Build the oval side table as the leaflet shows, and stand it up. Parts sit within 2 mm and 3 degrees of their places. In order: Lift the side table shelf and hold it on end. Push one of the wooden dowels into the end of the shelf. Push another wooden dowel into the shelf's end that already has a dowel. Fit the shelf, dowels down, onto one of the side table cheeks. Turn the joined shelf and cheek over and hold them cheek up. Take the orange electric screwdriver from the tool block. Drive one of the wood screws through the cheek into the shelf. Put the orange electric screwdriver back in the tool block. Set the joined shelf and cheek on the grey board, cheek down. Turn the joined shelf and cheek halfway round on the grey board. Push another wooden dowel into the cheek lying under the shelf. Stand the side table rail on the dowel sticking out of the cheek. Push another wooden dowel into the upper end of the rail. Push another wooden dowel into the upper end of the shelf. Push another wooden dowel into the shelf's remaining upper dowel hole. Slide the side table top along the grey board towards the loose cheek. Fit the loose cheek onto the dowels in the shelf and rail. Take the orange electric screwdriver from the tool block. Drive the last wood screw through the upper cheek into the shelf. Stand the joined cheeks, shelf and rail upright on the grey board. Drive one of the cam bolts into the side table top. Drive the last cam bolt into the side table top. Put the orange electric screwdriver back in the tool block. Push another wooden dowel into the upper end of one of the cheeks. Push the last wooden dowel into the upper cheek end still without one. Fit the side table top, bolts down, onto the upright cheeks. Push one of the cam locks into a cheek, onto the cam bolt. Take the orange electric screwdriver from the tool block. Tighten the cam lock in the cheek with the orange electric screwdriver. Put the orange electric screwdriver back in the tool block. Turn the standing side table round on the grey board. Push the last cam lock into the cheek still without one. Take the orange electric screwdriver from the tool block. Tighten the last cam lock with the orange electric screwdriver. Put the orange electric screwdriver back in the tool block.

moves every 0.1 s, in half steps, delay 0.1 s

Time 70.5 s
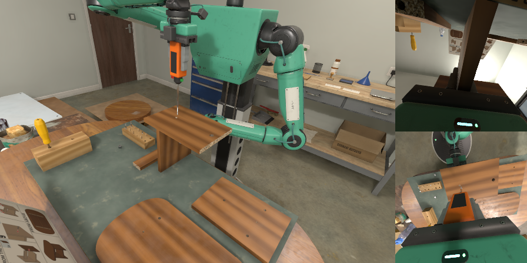C532 R486546417501600501576500435042e412500473 L486619420435498424576500435016e612619441

R495508515
R498512508
R499516502
R502518501
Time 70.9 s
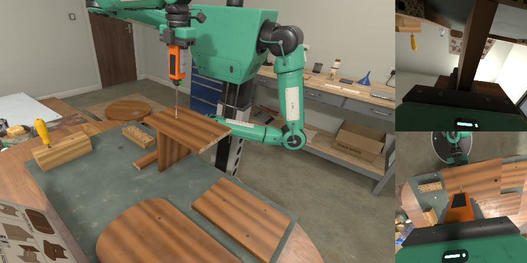C532 R485550418501600501576500435042e410502474 L486619420435498424576500435016e612619441

R501518503
R501516503
R501510503
hold
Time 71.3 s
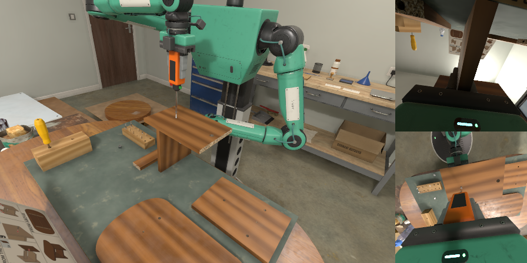C532 R485553418501600501576500435042e410505474 L486619420435498424576500435016e612619441

hold
hold
R501498503
R501504503
R501510504
